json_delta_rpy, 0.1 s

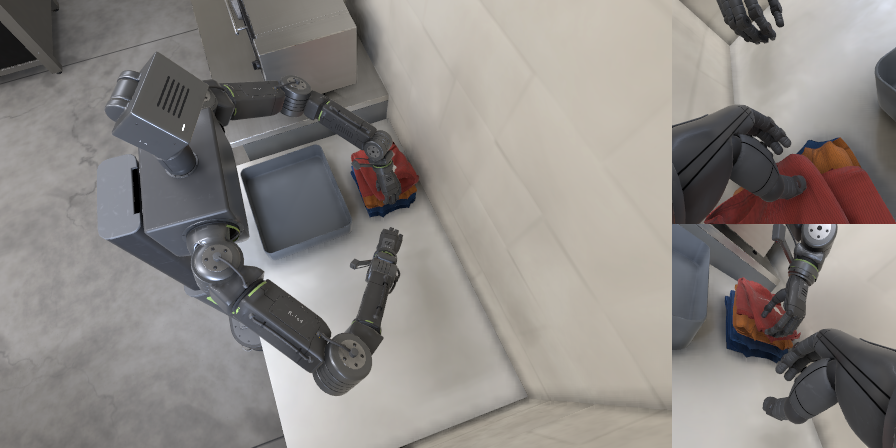R 476 -134 133, 14 22 -97, 51 82 26, 29, tips 13 19 104, 18 60 105, 3 60 105, -10 61 102, -23 62 92. L 530 45 93, -4 14 -99, -22 96 14, 35, tips 13 -16 104, 18 -63 105, 3 -63 106, -11 -63 102, -23 -65 92. Base. Camera 277 -490 1208, 6 39 -92, 96 -27 -5

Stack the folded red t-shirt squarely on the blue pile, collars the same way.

{"right": {"grip": 0.35}, "left": {"position": {"x": 0.1, "y": -0.1, "z": -4.1}}}
